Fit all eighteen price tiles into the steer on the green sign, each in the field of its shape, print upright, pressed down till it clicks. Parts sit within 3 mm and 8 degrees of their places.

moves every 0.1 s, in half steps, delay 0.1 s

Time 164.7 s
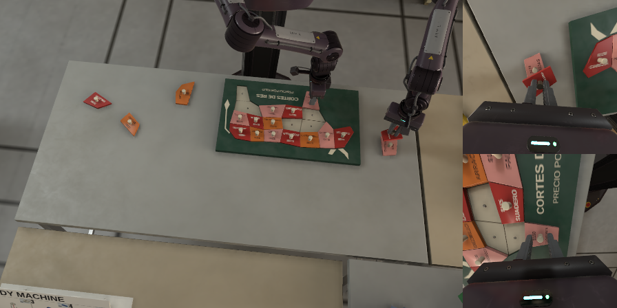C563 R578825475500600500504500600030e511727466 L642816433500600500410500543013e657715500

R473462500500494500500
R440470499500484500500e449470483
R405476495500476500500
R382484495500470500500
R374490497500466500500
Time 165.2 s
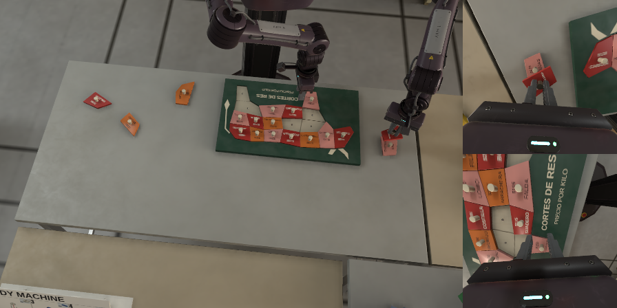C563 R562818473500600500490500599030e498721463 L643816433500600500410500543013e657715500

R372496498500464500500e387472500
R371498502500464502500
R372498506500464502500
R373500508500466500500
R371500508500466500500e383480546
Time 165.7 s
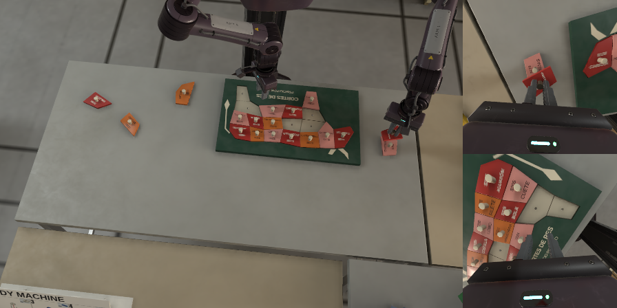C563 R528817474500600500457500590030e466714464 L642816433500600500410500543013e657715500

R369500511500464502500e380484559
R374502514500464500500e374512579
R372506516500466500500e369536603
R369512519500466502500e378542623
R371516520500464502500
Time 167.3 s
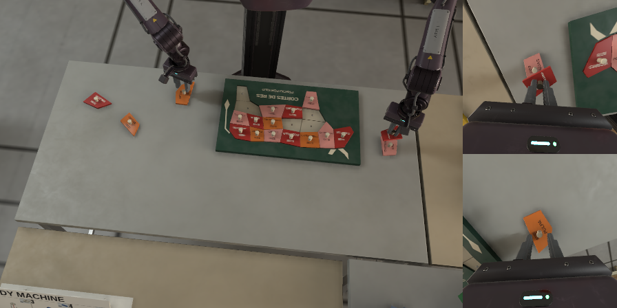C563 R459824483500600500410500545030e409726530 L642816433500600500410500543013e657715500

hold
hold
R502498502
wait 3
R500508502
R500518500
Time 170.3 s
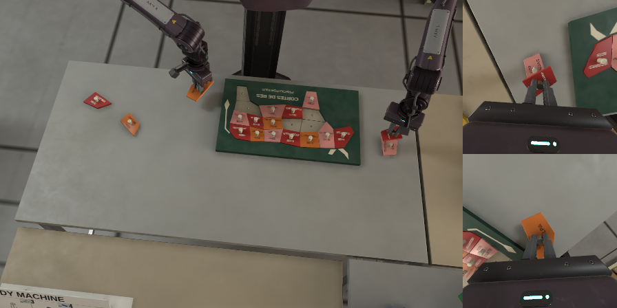C563 R476818478500600500439500579012e414722508 L642816433500600500410500543013e657715500

R584498479498566500500
R584502479500566500500
R584504479500566498500
R582506480500566498500e576496426
R578508481500564500500e577494432
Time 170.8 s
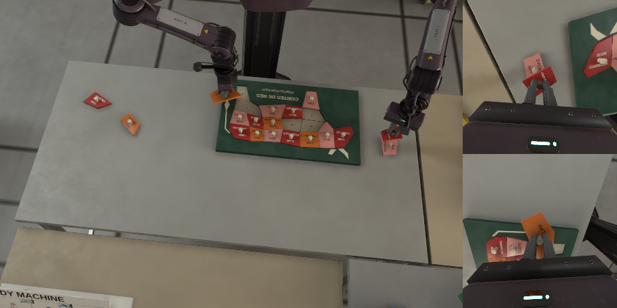C563 R499818472500600500497500600012e431724483 L642816433500600500410500543013e657715500

R573508480500560500500e572508447
R561508487500550498500e560514464 L498498502
R543504490500536498500
R523502495500522498500
R510502498500510500500
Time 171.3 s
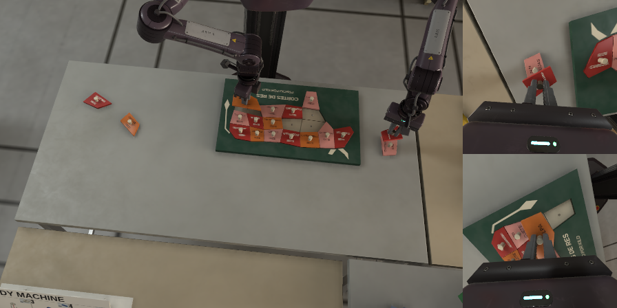C563 R518820467500600500546500589012e449725470 L643816433500600500410500543013e657715500

R502500500498504500500
hold
hold
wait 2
R497500503
R495500503
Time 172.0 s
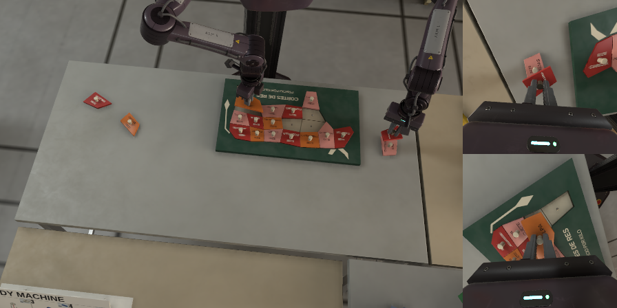C563 R519821467500600500550500586012e451725469 L642816433500600500410500543013e657715500

hold
hold
hold
R498508500
R498518500
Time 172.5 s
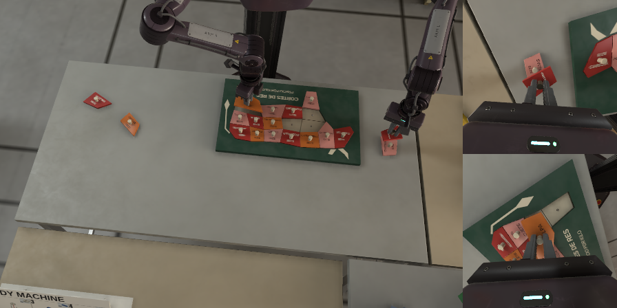C563 R519821467500600499550501586012e450725469 L642816433500600500410500543013e657715500

R497522503
R497520503
R498514502
hold
R498500502
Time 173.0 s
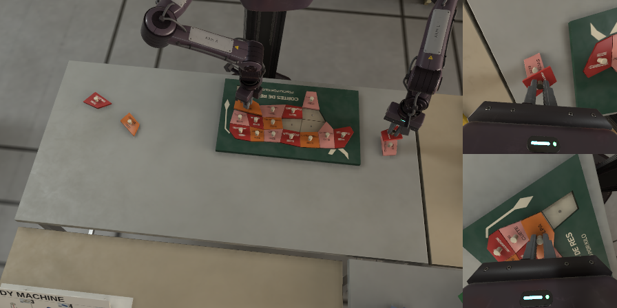C563 R519826467500600500550501587012e451728469 L642816433500600500410500543013e657715500

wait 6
R500500502
R500502502
R500506502
R498510500
R498514500
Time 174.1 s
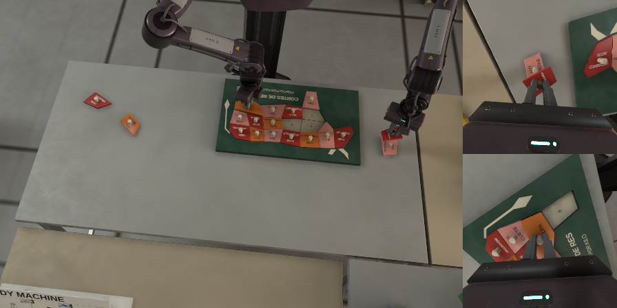C563 R519827467500600500550500587012e451729469 L642816433500600500410500543013e657715500

R498516502
R498518502
R498524502
R498526502502500500500
R498520502
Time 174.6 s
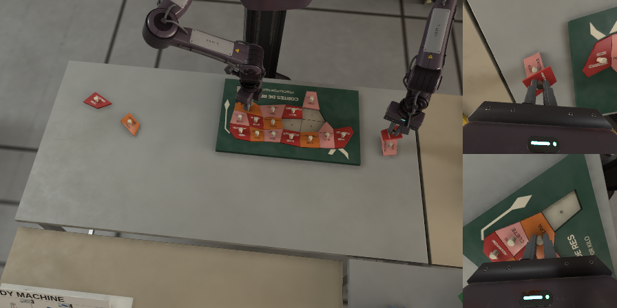C563 R519830467500600499550501587013e452730469 L642816434500600500410500543013e657715500

R497508503
R497498503
R497496503
hold
hold
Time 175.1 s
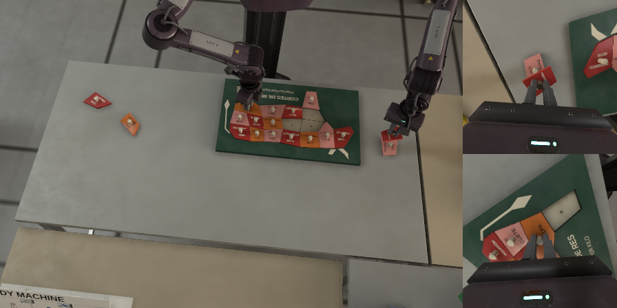C563 R519830467500600500550500587013e451731469 L642816433500600500410500543013e657715500

hold
R498498502500500500518 L489498507500504500500
L474498512500510500500
L442498523500522498500
R498500502 L409500535500534498500
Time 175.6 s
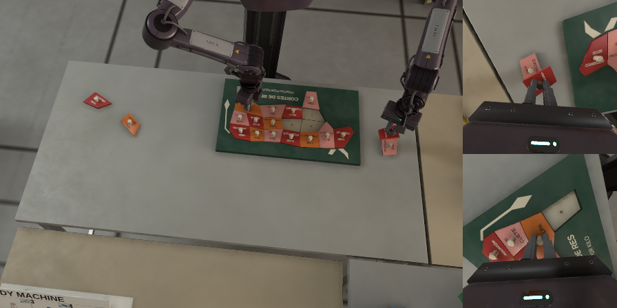C563 R519830467500600500550500587021e451731469 L636816436500600500414500551013e657715500

L389500543500542500500
R496494501 L379500547500546502500e477492472
R496478501 L376502550500548500500
R496464501 L375500548500548500500
R490460502 L376500550500548500500
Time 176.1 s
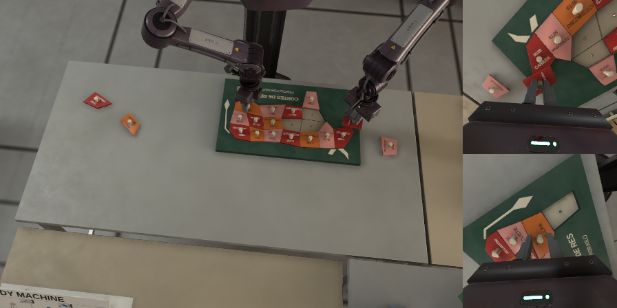C563 R519827467500600500550500587031e451729469 L607817447500600500440501580013e654713496

R474462504 L378500550500548500500
R438470506e444474533 L377500548500548502500e432496443
R403476505e412472556 L377500548502548502500
R379484508 L375500548500548500500
R369490509 L375500548500548500500
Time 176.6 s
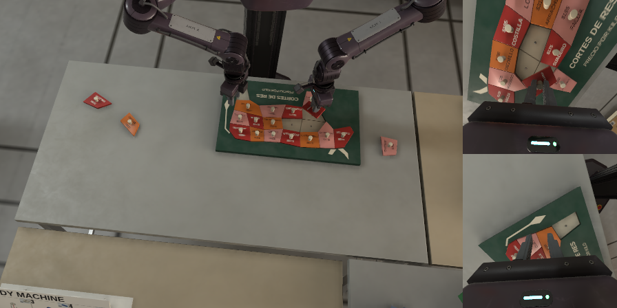C563 R503818467500600500550500587031e438723477 L574817460500600500482500598013e637712481

R365496510 L376500550500548500500
R366498507 L378500550500548500500
R367498509 L382504549500548502500
R367498509 L383508546500548502500
R367498509 L385508546500546502500
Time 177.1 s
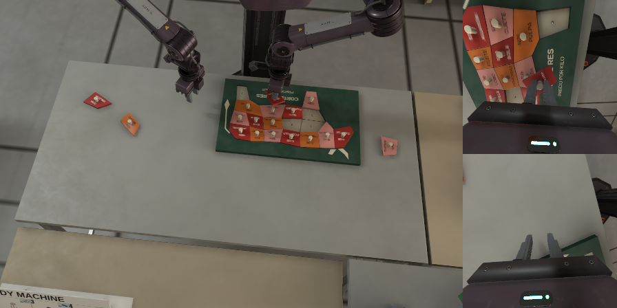C563 R465817469501600500550499587031e414723511 L539818473500600500528500596013e608714470

R368498507 L391508545498542500500
R368500507 L412508536498536500500
R369500509e500508564 L436506526500526502500
R369500509e501510549 L465502516500516502500
R370502506e502506534 L485500507
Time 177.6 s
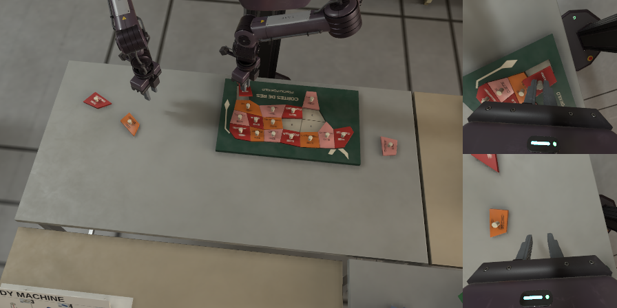C563 R428818471501600500550499586031e409725537 L515821483500600500558500582013e581717470

R368508507e501502514 L497500503
R371514508e499498494
R373518508e500496482
R380518506e499498467 L502498502500502500500
R403514505
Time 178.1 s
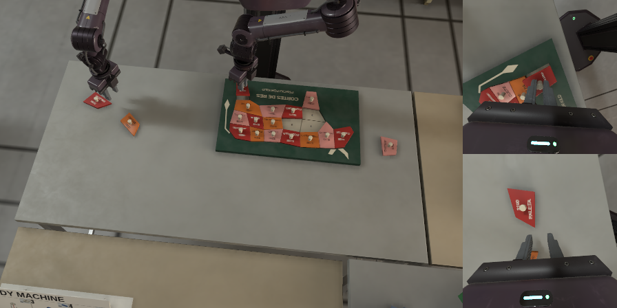C563 R388822473501600500550499586031e409725539 L514821483500600500559500580013e578718471

R429510503 L502500502500500500500
R460506503
R484504502
R497500503
R500498502
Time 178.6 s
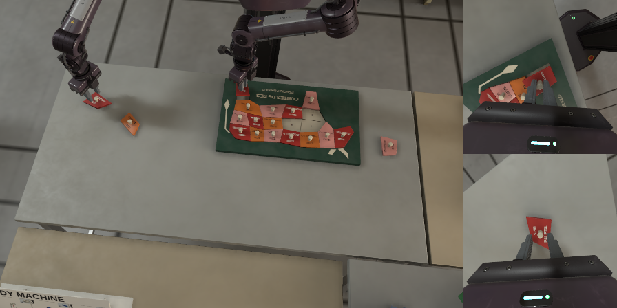C563 R377825474500600500550500587031e409725534 L514821483500600500559500580013e578718471

hold
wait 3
R504496501 L503498503
R507496503 L505498503
R507496503
L504500501
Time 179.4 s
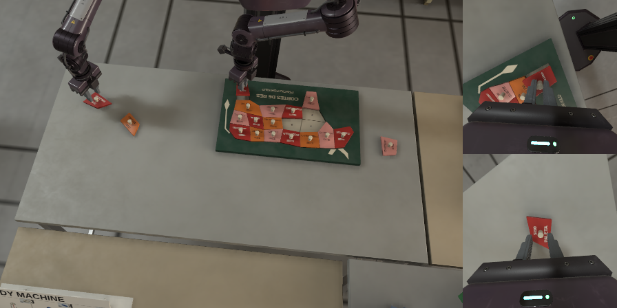C563 R378824474500600500550500587031e409725534 L514821483500600500559500580013e579718471

hold
L502498502
R503500503 L502500502
R503508503 L502508502
R505516503 L502516502
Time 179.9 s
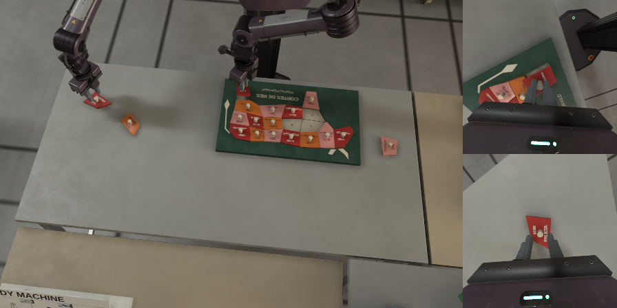C563 R378825474500600500550500587031e409725534 L514821483500600500559500580013e579718471

R505522503 L500518502
R503524503 L500518502
R500518502 L502512502
R500512502500500500469 L502504502
hold
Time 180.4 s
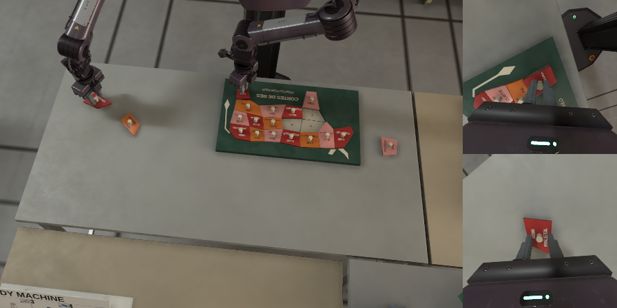C563 R378831474500600500550500587031e409725532 L514826483500600500559500580013e578720471

R503500503
hold
hold
R502498502
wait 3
L500500502
L500502502
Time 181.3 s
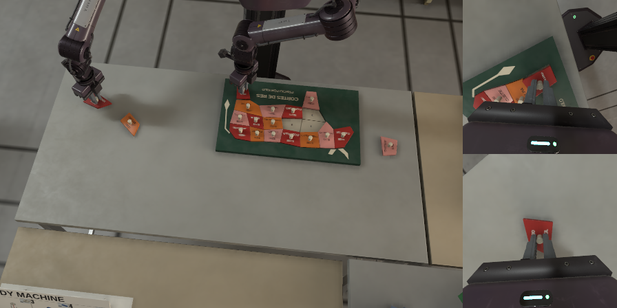C563 R378832474500600500550500587012e409725531 L514826483500600500559500580013e578720471

L502506502
L502508502
L502512502
L502516502
L500518502e498528500
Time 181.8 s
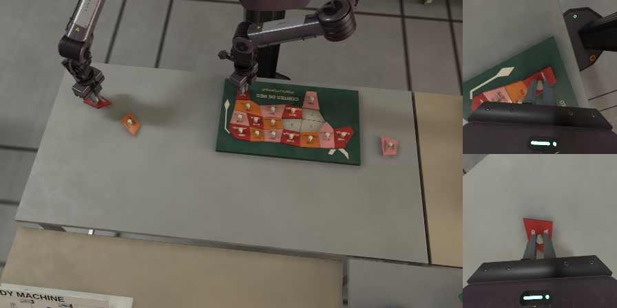C563 R378832474500600500550500587012e409725531 L514828483500600500559500580013e577722471

L500520502e500536500
Re501498494 L502522502e498524500
L502518502
L502506502
L502496502
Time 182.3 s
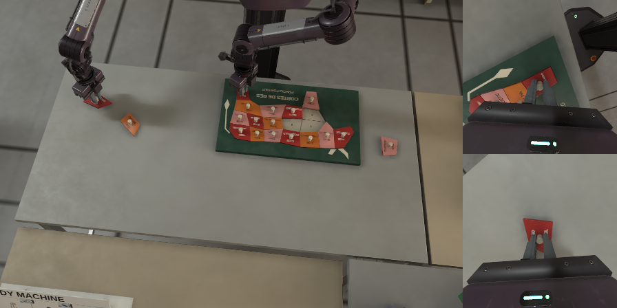C563 R378832474500600500550500587012e409725531 L514829483500600500559500580013e578725471

L502494502
hold
hold
R503486503 L502494502500500500518
R503474503 L502496502
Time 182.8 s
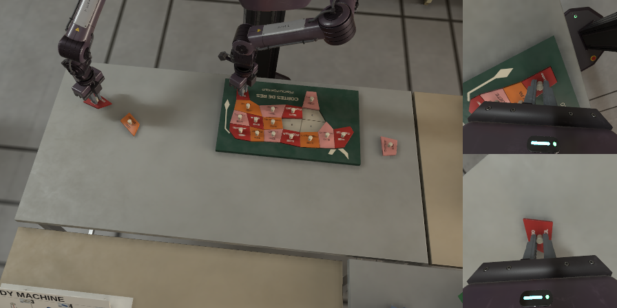C563 R378831474500600500550500587012e409725532 L514829483500600500559500580013e578725471

R513462501498498500500
R529456500
R563456496500496500500
R598460490502494500500 L500494502
R620468486502492500500e503506512 L502478502
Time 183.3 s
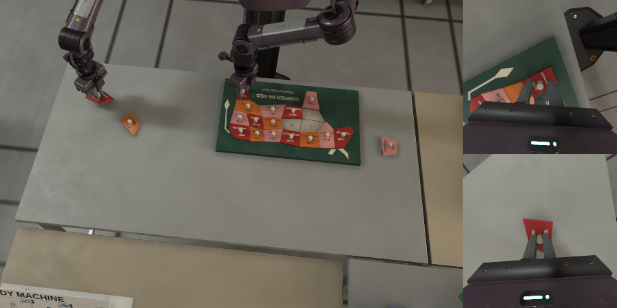C563 R385822473500600499549501587012e409725538 L514829483500600500559500580031e578725471

R630478483500490500500e502510500 L504464501500498500500
R634488485500490500500 L512460497500496500500
R636494486500490498500 L525462492500490500500
R636498486500490498500 L557470479500478500500
R636498484500492498500 L591478465500466500500
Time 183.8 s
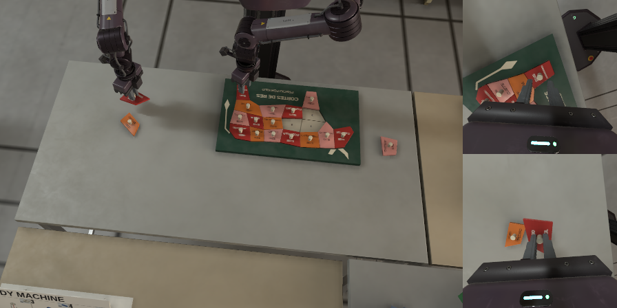C563 R420817468499600500541500591012e409725537 L517821482500600500556500583031e583720470

R638498484500492500500 L613486456500458500500
R636498484502490500500 L625492454500452500500
R634498485502490498500 L626496451500450500500
R632498487500490498500 L625500452500452500500
R632498487500490498500 L623500454500452500500
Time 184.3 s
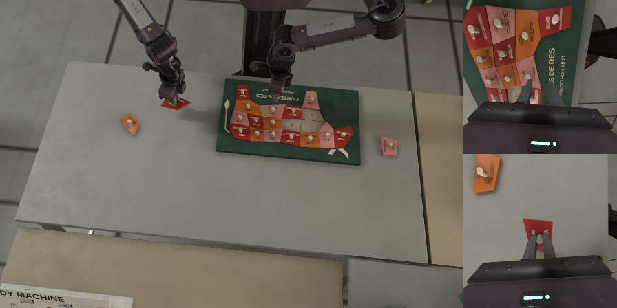C563 R461817463500600500532500595012e414723509 L550817468500600500514500599031e620717472

R632496485500492500500 L623498454500452500500
R632498487500492500500 L625500452500452500500
R634498485500490498500 L626500451500452498500
R634498485500490498500 L626498451500452498500
R634498485498490500500e616478403 L625498452500452500500
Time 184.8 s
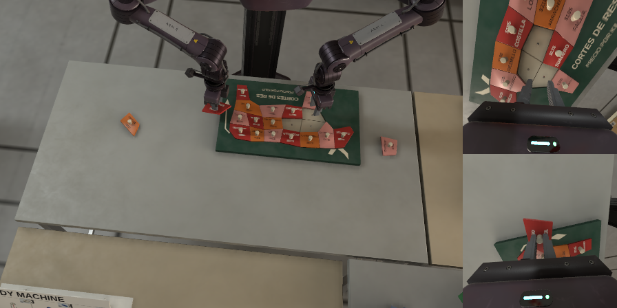C563 R493817459500600500524500597012e429725485 L581817455500600500473500596031e642717484

R634498485498490500500e624472415 L625502452500452500500
R632496485500490500500e631478434 L625506452500452498500
R632500487500490498500e630486451 L623510452500452498500
R632500485500490498500e629500465 L623512452498452500500
R630504485500492500500e630502477 L617516455498454500500e508508508
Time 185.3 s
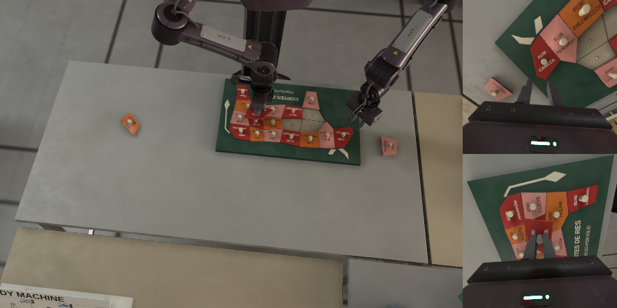C563 R531817454500600500515500599012e464720464 L615819441500600500432500574031e654718496

R630506485500492500500e637492490 L609518457500456498500
R626506484498490498500e634494505 L588514464500464498500
R616508487498490498500 L564514475500474498500
R594506491500494498500 L536506486500484498500
R569504495500496498500 L515502493
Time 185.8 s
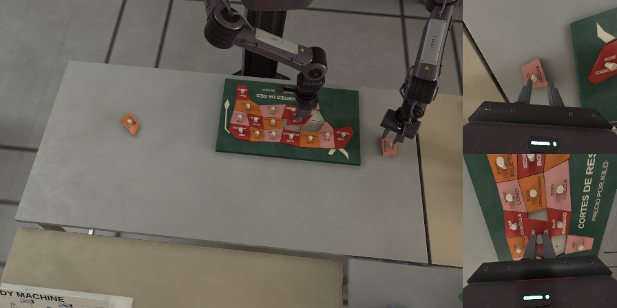C563 R566819449499600500507500600012e500720463 L643824430500600500410499544031e655721496

R538504498498496498500 L502500500498498498500
R516502498
L497496503500500500500
hold
hold
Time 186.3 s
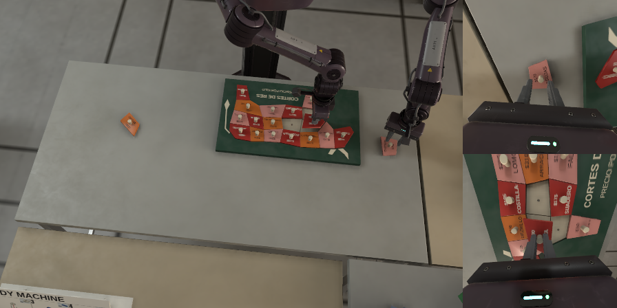C563 R577821448500600500504500600012e511722466 L645824429500600500409500541031e655721496

R498498502
hold
hold
R495498503 L497498503
R492500502 L495496503
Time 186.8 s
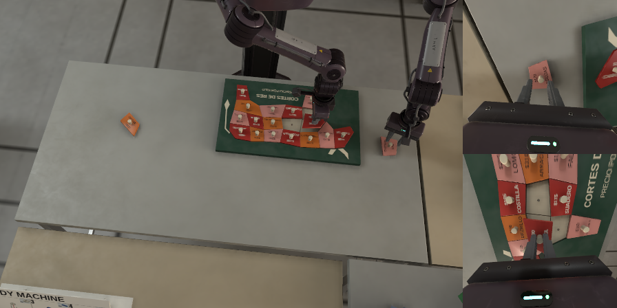C563 R577821448500600500504500600012e511722466 L645824429500600500409500541031e655721496

hold
hold
hold
R497508505 L497508503e497518495
R495516505 L494518501e493518489
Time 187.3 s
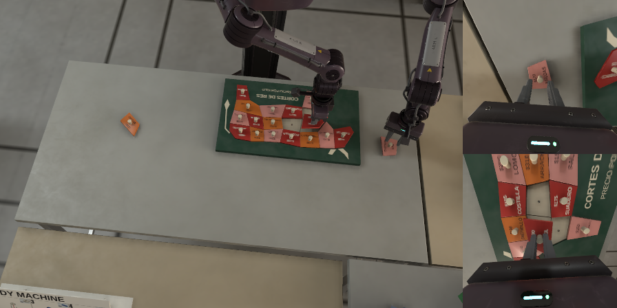C563 R577821448500600500504500600012e510723466 L645824429500600500409500541031e655721496

R497520503 L495522503e491514488
R496518501 L496520501
R497512503 L498520502
R498504502 L498512502500500500470
L497506503
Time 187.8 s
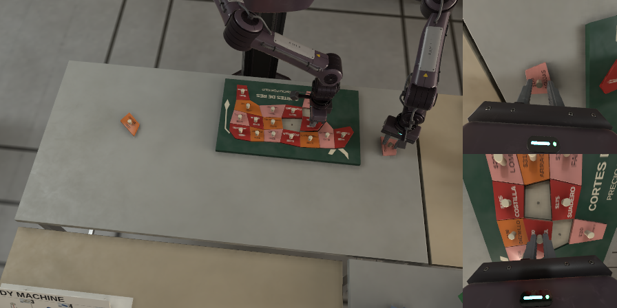C563 R576826448500600500504500600012e510726466 L644830429500600500409500541031e654725494

hold
hold
L498498502
hold
hold
hold
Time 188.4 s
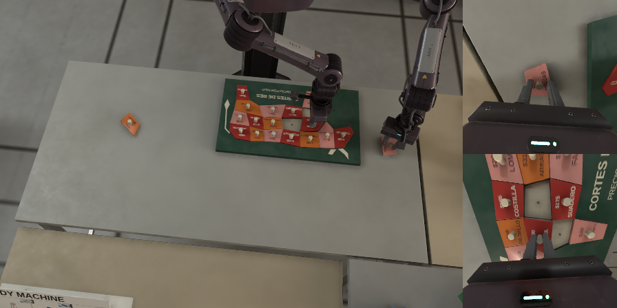C563 R576826448500600500504500600012e510726466 L644831429500600500409500541027e653725494

hold
hold
R498500502
R499502504
R499506504
R498510502
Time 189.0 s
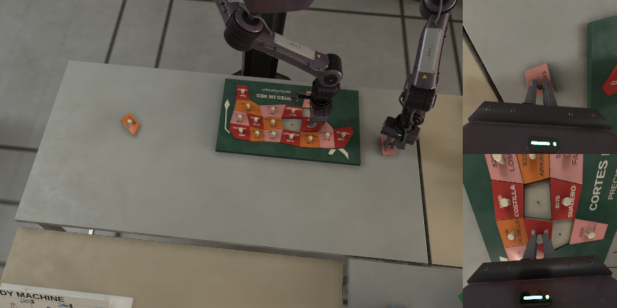C563 R576826448500600500504500600012e511727466 L644831429500600500409500541012e653725494

R498512500
R497514503
R497518503
R497524503
R497526503
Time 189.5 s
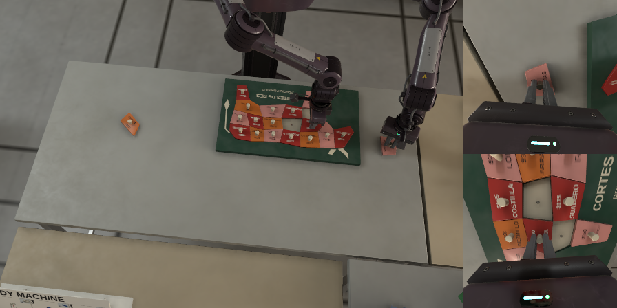C563 R577829448500600499504501600012e511728466 L644831429500600500409500541012e653725494

hold
R497508503
R497498503
R497494503
hold
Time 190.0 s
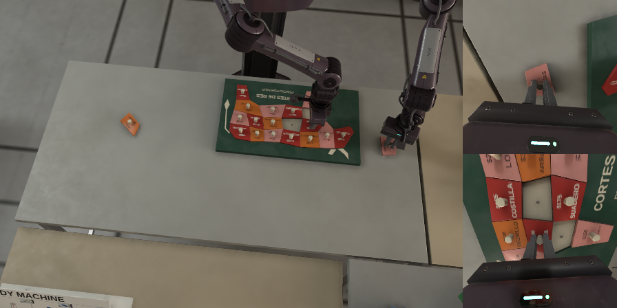C563 R577830448500600500504500600012e511729466 L644831429500600500409500541012e653726494

hold
R497496503500498500518
hold
R497498503500500500500
hold
hold
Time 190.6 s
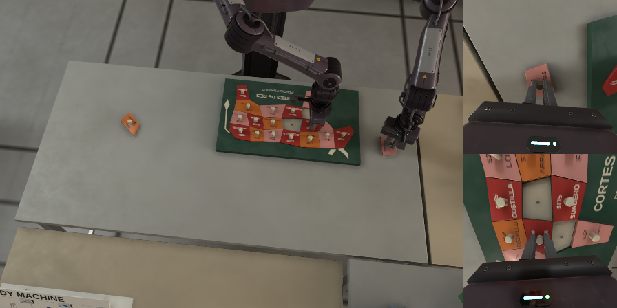C563 R576830448500600500504500600023e511729466 L644831429500600500409500541012e653725494

R498494502 L498496500
R498478502 L498486502
R497462503 L497474503
R486458503 L489462505500504500500
R472462504 L475456510500512500500
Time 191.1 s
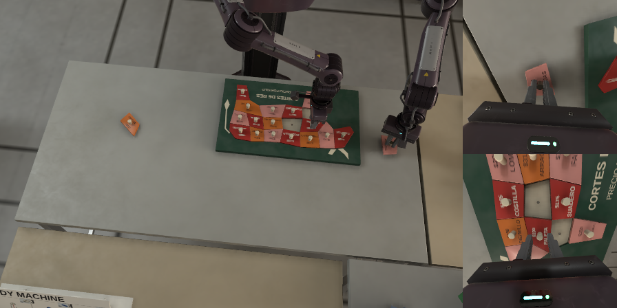C563 R576824448500600500504500600030e510726466 L644828429500600500409500542012e654724495

R437470502e443472484 L444454515500528498500
R406476500 L413460522500544498500
R382484502 L391468526500554500500
R372490504 L382478530502560500500
R369494502 L380488531500562500500
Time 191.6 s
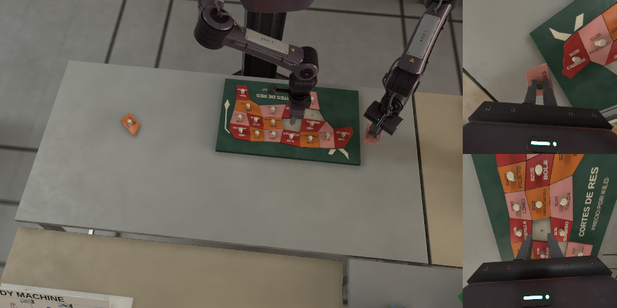C563 R554818448500600500504500600030e490720462 L623818434500600500430500572012e654719496

R370498504e390482514 L380496531500562502500
R370500504 L382500530500562502500e453492455
R371498502 L382502530500562500500e444490451
R369500502 L380504531500562500500e438496450
R368500505 L380506531500560500500e429502450
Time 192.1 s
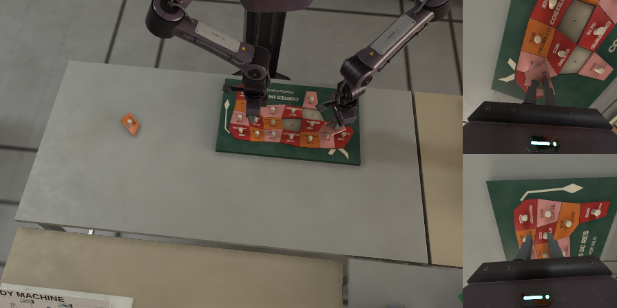C563 R514817449500600500504500600030e451715470 L587818443500600500489500599012e640716483

R369498502 L383506528500558500500e422500452
R369500502 L393508528500556500500
R372500504 L415508523500546502500
R374498504 L436506516500532502500
R374498504 L463504510500520500500
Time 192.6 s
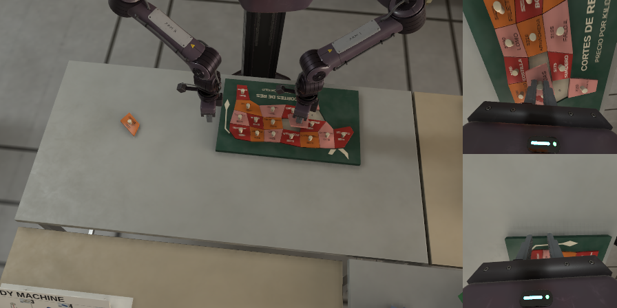C563 R482817449501600500504500600030e430715486 L562820449500600500533500594012e624716474

R373498502 L485502505500510500500
R371500502
R374504504
R374510504
R373514502
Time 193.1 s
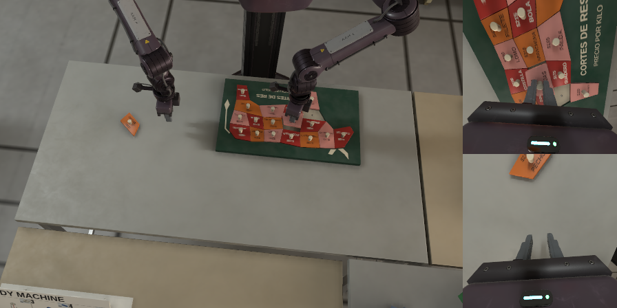C563 R446818450501600500504500600030e415719508 L558821450500600500539500592012e620716472

R378518503 L500498502
R386518503
R406514502
R431512503
R460508503
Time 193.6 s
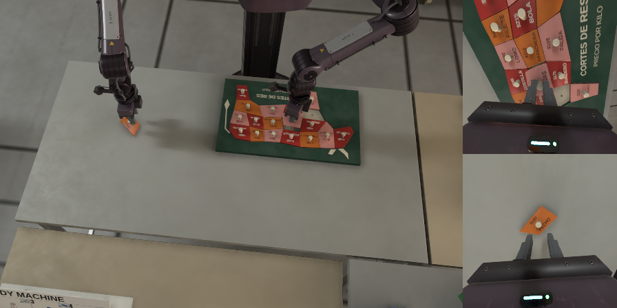C563 R414824450501600500504500600030e411723518 L558821450500600500539500592012e620716472

R484502502
R496500501
hold
hold
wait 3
R505496503 L505500503
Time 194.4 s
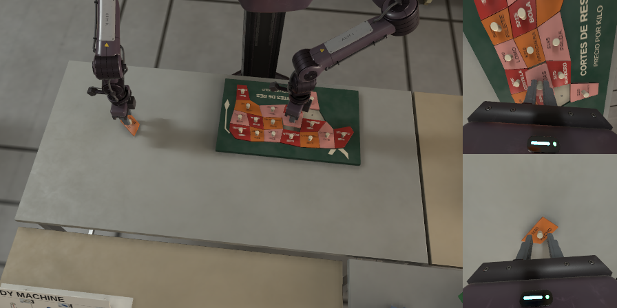C563 R411825450500600500504500600030e412723517 L558821450500600500539500592012e620716472

R507496503 L507500503
hold
hold
hold
R502508502 L500508502
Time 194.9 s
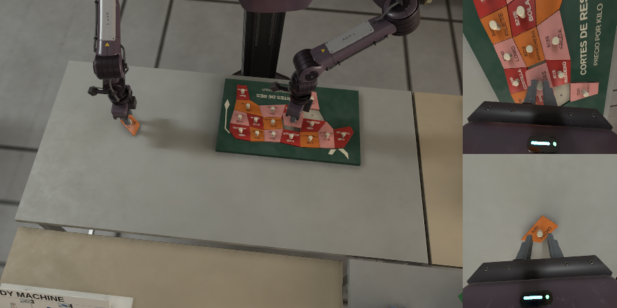C563 R412824450500600500504500600030e412723517 L559821450500600500539500592012e620716473

R502518502 L502518502
R503522503 L502522502
R503522503 L502518502
R502518502e503510487 L502512502e497506497
R502512502500500500470
